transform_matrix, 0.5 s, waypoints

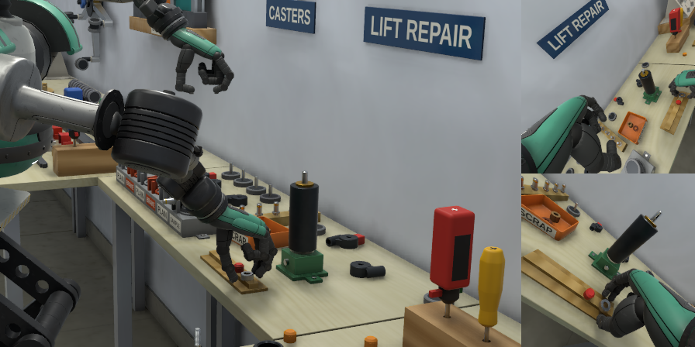R 448 90 29, 9 3 -100, 90 42 10, 31, tips 15 24 125, 24 70 126, 7 69 125, -10 40 66, -22 39 59. L 361 366 293, 4 -10 -99, -99 11 -5, 22, tips 17 -21 107, 17 -72 107, 6 -43 74, -10 -40 66, -21 -39 59. Camera 444 -1297 535, 2 97 -23, 100 -1 2
right matrix: -0.418 0.904 0.092 0.448 0.909 0.416 0.034 0.090 -0.007 0.098 -0.995 0.029; gripper: 0.031; thumb: 0.015 0.024 0.125; index: 0.024 0.070 0.126; middle: 0.007 0.069 0.125; ring: -0.010 0.040 0.066; little: -0.022 0.039 0.059
left matrix: -0.113 -0.993 0.038 0.361 -0.989 0.108 -0.101 0.366 0.097 -0.049 -0.994 0.293; gripper: 0.022; thumb: 0.017 -0.021 0.107; index: 0.017 -0.072 0.107; middle: 0.006 -0.043 0.074; ring: -0.010 -0.040 0.066; little: -0.021 -0.039 0.059

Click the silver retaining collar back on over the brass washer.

right matrix: -0.413 0.906 0.089 0.448 0.911 0.412 0.031 0.090 -0.009 0.094 -0.996 0.029; gripper: 0.020; thumb: 0.015 0.031 0.125; index: 0.024 0.064 0.126; middle: 0.007 0.064 0.126; little: -0.021 0.038 0.059
left matrix: -0.113 -0.993 0.038 0.361 -0.989 0.108 -0.102 0.366 0.097 -0.049 -0.994 0.293; thumb: 0.017 -0.020 0.107; index: 0.016 -0.073 0.107; middle: 0.007 -0.043 0.074; little: -0.021 -0.039 0.058
